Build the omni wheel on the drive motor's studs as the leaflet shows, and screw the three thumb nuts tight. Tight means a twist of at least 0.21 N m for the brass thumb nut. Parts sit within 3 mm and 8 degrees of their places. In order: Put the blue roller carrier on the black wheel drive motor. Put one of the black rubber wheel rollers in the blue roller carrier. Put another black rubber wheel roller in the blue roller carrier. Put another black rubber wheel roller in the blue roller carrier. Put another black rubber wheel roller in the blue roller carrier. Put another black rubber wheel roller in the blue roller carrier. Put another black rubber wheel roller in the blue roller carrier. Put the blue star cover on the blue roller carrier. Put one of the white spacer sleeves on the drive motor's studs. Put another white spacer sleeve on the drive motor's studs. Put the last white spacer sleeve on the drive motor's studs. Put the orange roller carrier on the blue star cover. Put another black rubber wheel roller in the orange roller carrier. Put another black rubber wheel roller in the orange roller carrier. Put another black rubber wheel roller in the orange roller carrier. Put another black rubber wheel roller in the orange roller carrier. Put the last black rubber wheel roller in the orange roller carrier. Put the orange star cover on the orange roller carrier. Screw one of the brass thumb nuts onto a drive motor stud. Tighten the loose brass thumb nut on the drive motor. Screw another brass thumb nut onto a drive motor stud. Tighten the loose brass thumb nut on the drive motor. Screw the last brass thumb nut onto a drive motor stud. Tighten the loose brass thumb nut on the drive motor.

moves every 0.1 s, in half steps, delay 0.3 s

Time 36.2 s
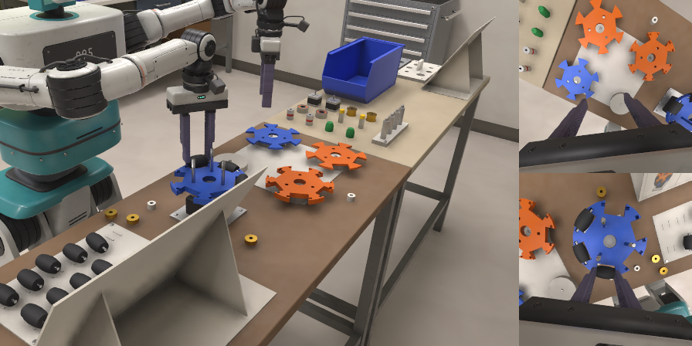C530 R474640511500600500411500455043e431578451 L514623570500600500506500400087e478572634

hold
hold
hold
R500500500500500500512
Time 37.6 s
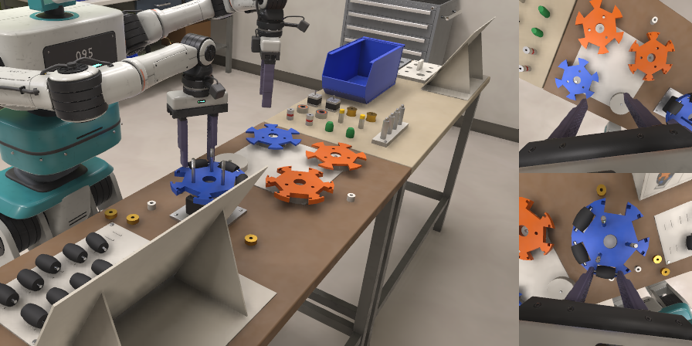C530 R474641511500600500411500455055e431579450 L514623570500600500506500400087e478572634

R454492444500536500500
R446502436500540500500
R439508430501544502500
R438512427501546502500
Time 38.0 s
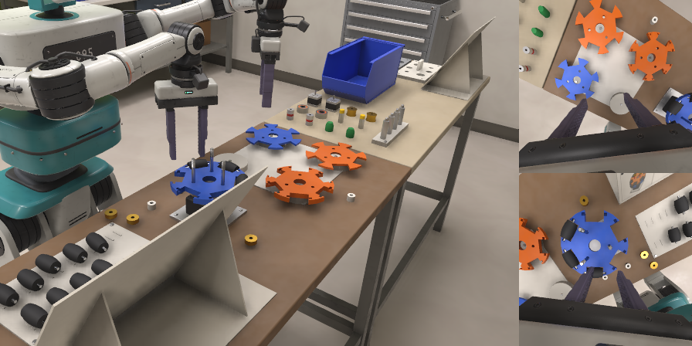C530 R468635504500600500405500470055e427576444 L514623570500600500506500400087e478572634

R437518425499546503500
R438524427499546503500
R438532429499544503500
R442540432501542502500e420514446
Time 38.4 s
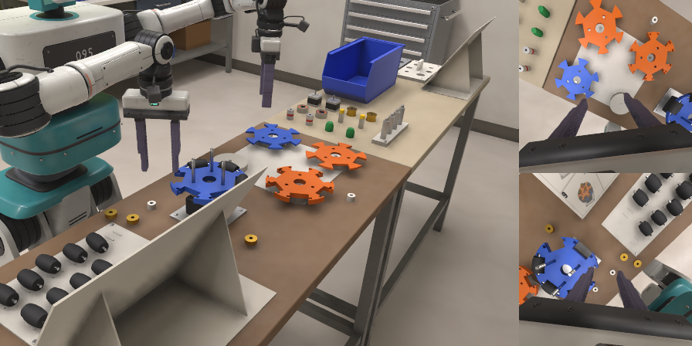C530 R454637488501600500400501504055e415577427 L514623570500600500506500400087e478572634

R444544433501542502500
R445546434499542503500
R443546435498540501500
R452540445500534500500
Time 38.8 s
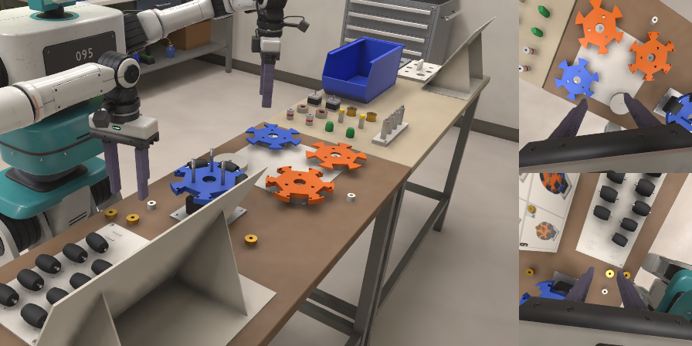C530 R441645472501600501407500537055e398580413 L514623570500600500506500400087e478572634

R465528461501524502500
R481516478499514503500
R494506492498506501500
hold
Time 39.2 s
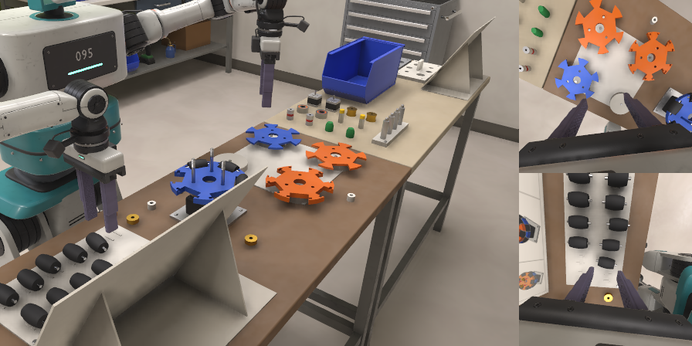C530 R430654459501600501421500562055e378585405 L514622570500600500506500400087e478572634

R500500500
hold
R500502500501500502500
R502506499504500505500
R502512499505500507500
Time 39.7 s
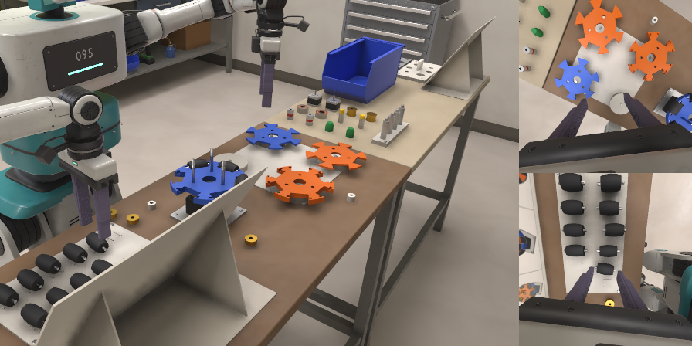C530 R428655457500600500424500565055e375586405 L514623570500600500506500400087e478572634

R502520499504500505500
R500522500503500503500
R498522501
R500516500
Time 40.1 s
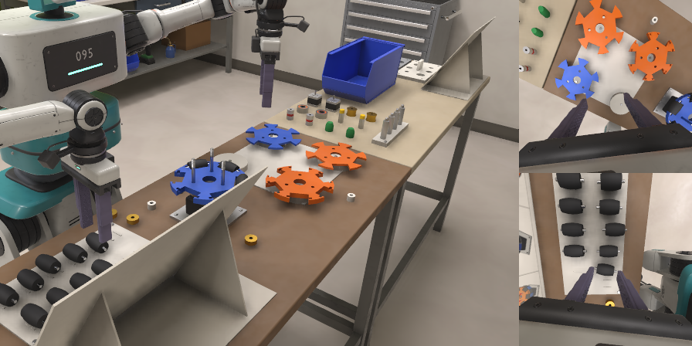C530 R429657457497600503424496565055e375587405 L514623570500600500506500400087e478572634

hold
hold
R500500500500500500479
hold
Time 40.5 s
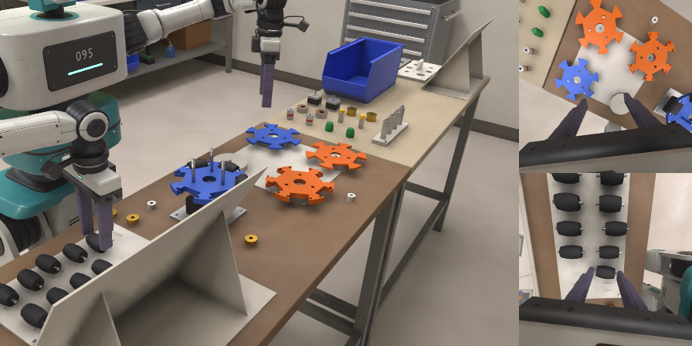C530 R428661457496600504424494565055e375589405 L514623570500600500506500400087e478572634

hold
hold
hold
hold
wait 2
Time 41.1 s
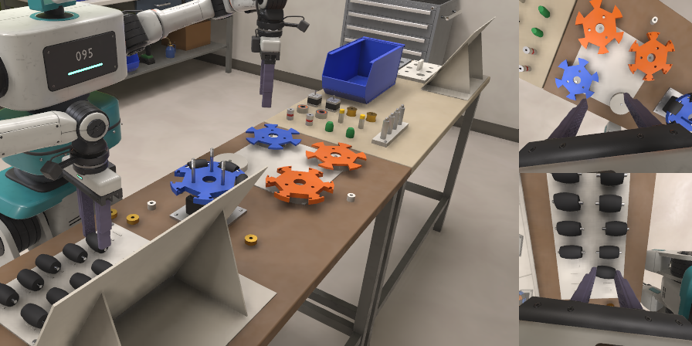C530 R428661457496600504424494565043e375589405 L514623570500600500506500400087e478572634

R503480501500498500500
R512458503500494500500
R538442512499480498500
R564436522499466498500e567466519
R579434527499458498500e580462528
R584436527501454497500
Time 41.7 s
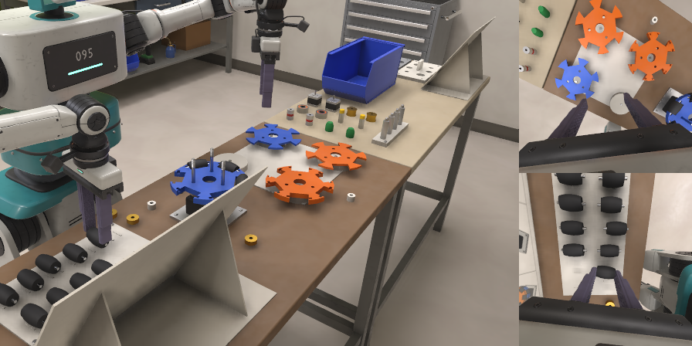C530 R430657458496600504423494564043e376588405 L514623570500600500506500400087e478572634

R583438529500454496500
R582440528500456496500
R576446524500460496500
R569454522498462496500
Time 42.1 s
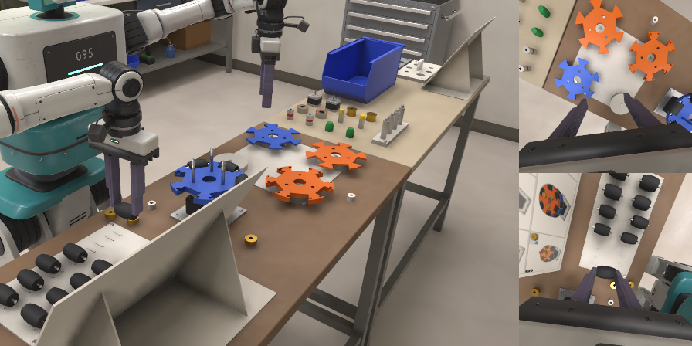C530 R446642463496600503407495537043e393580411 L514623570500600500506500400087e478572634

R569472524498462496500
R577492526498460496500
R588500527500454496500
R594504531500448496500
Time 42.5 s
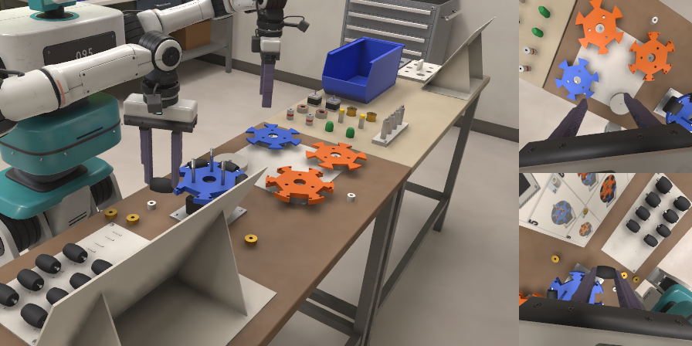C530 R463630469497600502400497506043e407575421 L514623570500600500506500400087e478572634

R584518529498454494500
R566532521498464494500
R538538512498480496500
R514536503499494498500
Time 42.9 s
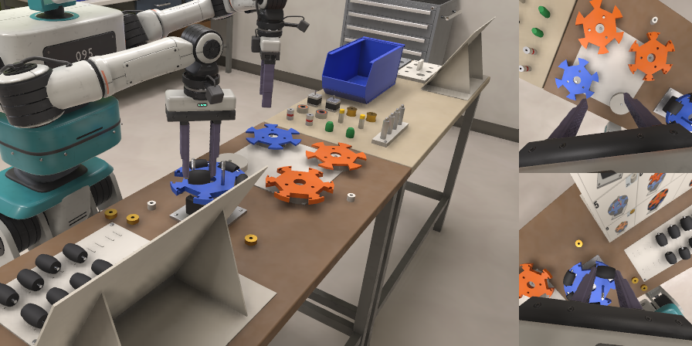C530 R482629475498600501404499471043e421575434 L514623570500600500506500400087e478572634

R504522498
R499508498
hold
hold
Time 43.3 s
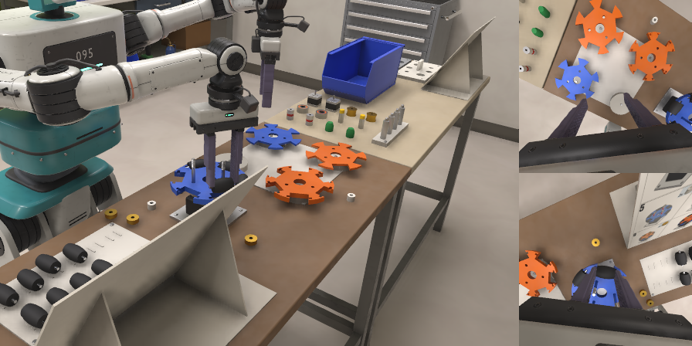C530 R491636478500600500411500455043e426578442 L514623570500600500506500400087e478572634

R502504499
R502510499
R500516500
R500520500
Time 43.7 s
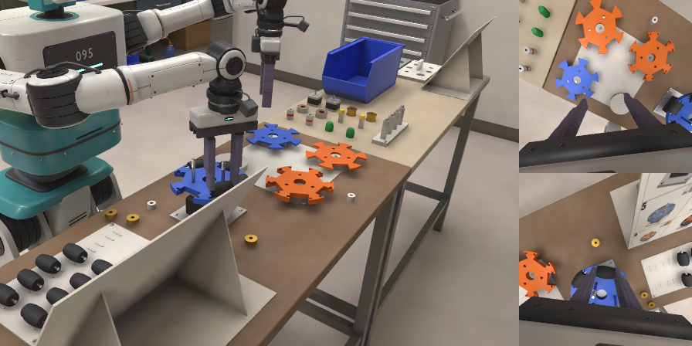C530 R491638478500600500411500455043e426579441 L514623570500600500506500400087e478572634

R500520500
R500516500
hold
R500502500
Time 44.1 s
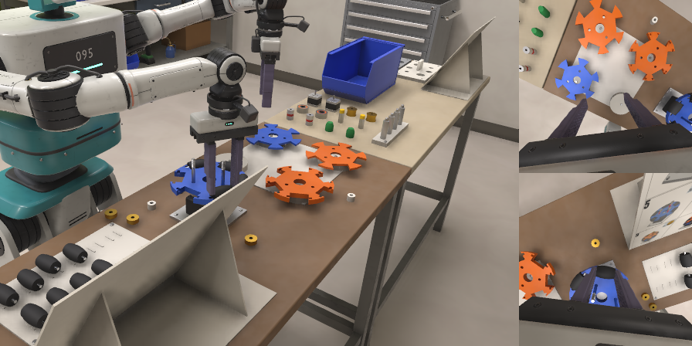C530 R491641478500600500411500455043e426580441 L514623570500600500506500400087e478572634

hold
hold
R500502500500500500512
hold
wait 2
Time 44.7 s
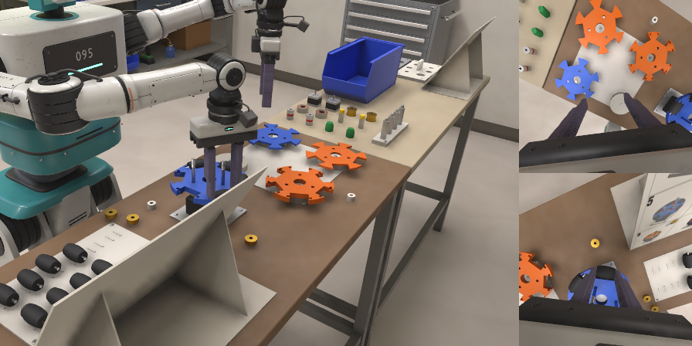C530 R491643478500600500411500455043e426581441 L514623570500600500506500400087e478572634

hold
hold
hold
hold
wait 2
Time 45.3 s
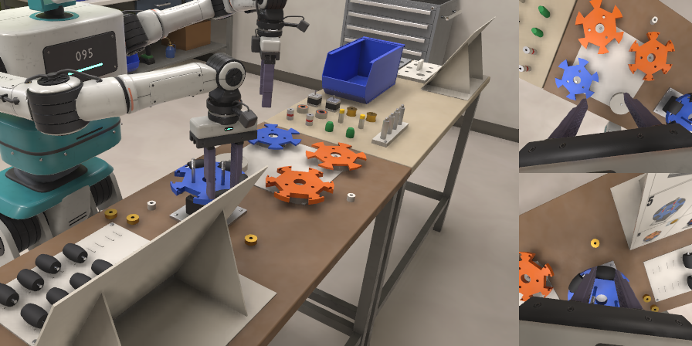C530 R491643478500600500411500455049e426581441 L514623570500600500506500400087e478572634

R500490500
R500474500
R490472491500506500500
R471484478500516500500
R448494460500528500500
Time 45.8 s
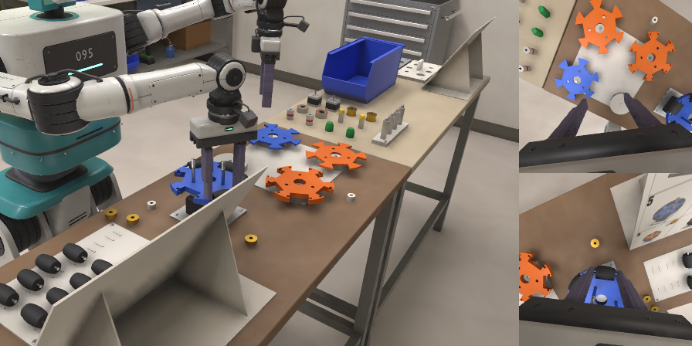C530 R491642478500600500411500455055e426581441 L514623570500600500506500400087e478572634

R430498443501538502500
R420506437501544502500
R418520437501546502500
R418530437501546502500
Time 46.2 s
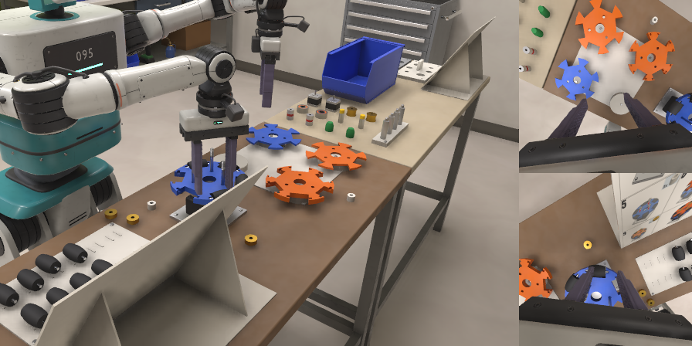C530 R485638473501600500406501466055e421579434 L514623570500600500506500400087e478572634

R420534437501546502500e418510442
R421536438501546502500
R421536438501544502500
R421536438499544503500
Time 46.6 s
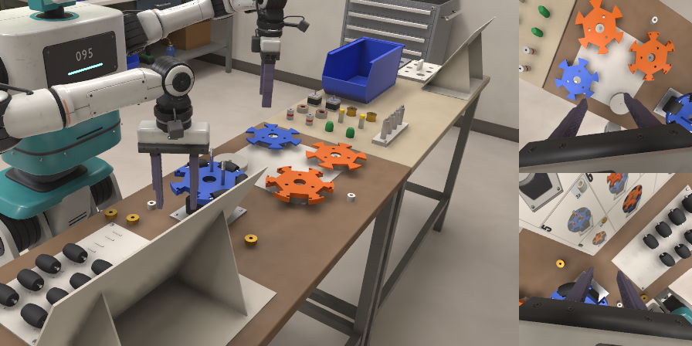C530 R467642459501600500400501500055e404582417 L514623570500600500506500400087e478572634

R422536440499544503500
R432530449501538502500
R449522463501528502500
R471514478498516501500
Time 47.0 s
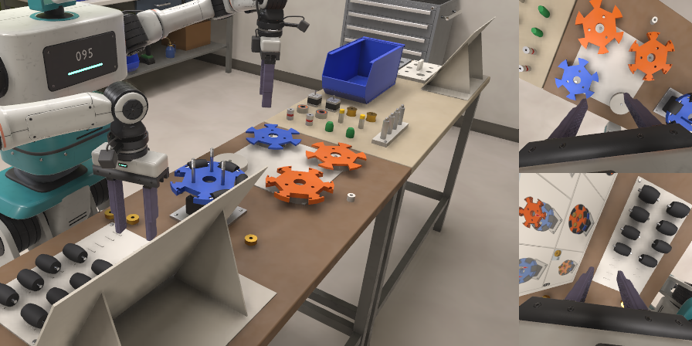C530 R449650445501600500406501534055e384585407 L514623570500600500506500400087e478572634

R489506490
R497502499501500502500
R500500500
hold
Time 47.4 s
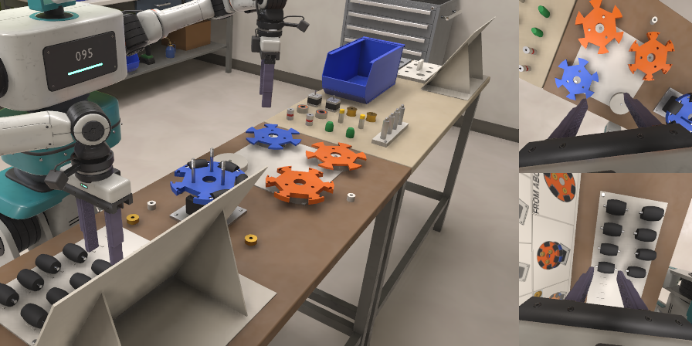C530 R438655437501600500416501554055e370587404 L514623570500600500506500400087e478572634

R500506500
R502518499
R502526499
R500528500
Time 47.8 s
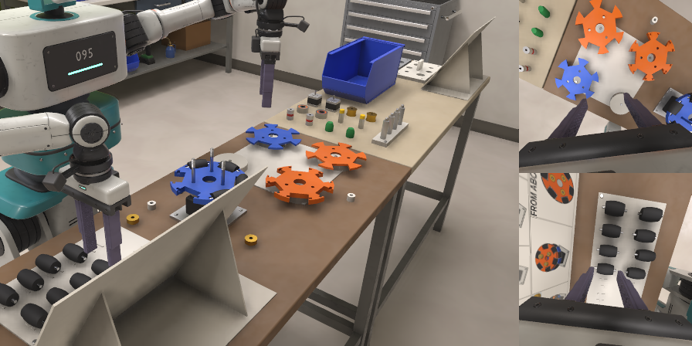C530 R438655436500600500416500555055e370587404 L514623570500600500506500400087e478572634

R500522500
R500510500
hold
R500500500500500500479
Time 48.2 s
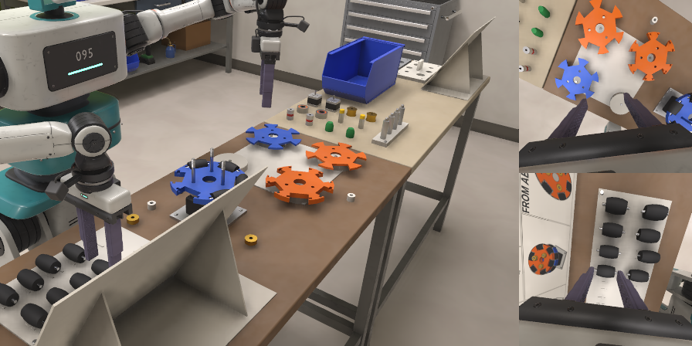C530 R438660436500600500416500554055e370589404 L514623570500600500506500400087e478572634

hold
hold
hold
hold
hold
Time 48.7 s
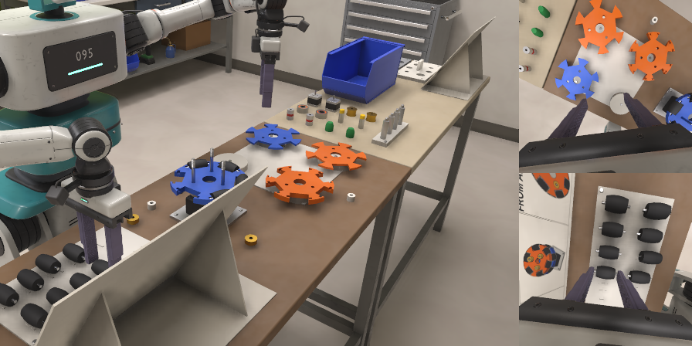C530 R438662436500600500416500554055e370590404 L514623570500600500506500400087e478572634

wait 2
R502482504500502500500
R504464509500506500500
R514452533500516500500e528476505 Le500498500
R525448557500528500500
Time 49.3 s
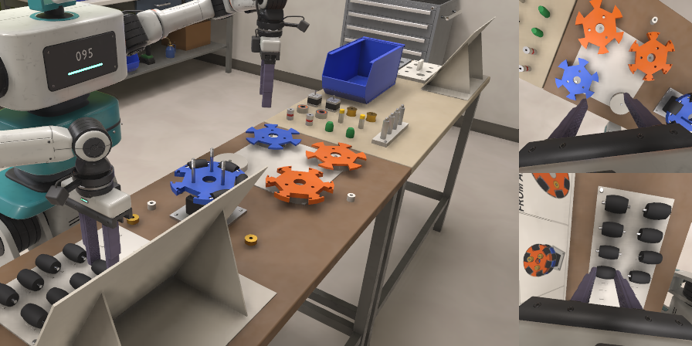C530 R438661436500600500416499555043e370590404 L514623570500600500506500400087e478572634

R531448572498534501500
R534450577500538500500
R536450578502540499500
R534452579502540499500
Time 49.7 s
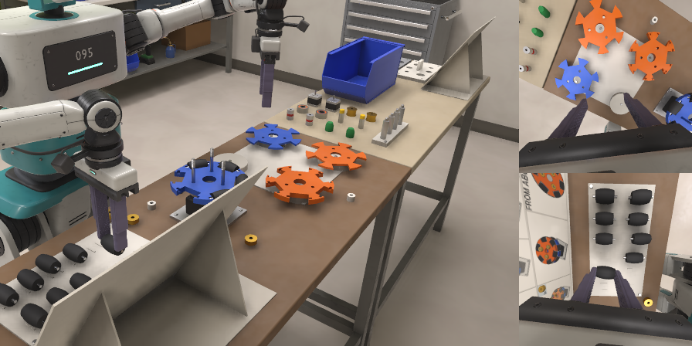C530 R442650445500600500426500567043e376585405 L514623570500600500506500400087e478572634

R534452579500540500500e571464539
R534452579500540500500e569462544
R535456581500542500500e567466549
R537464584502542499500e566468556
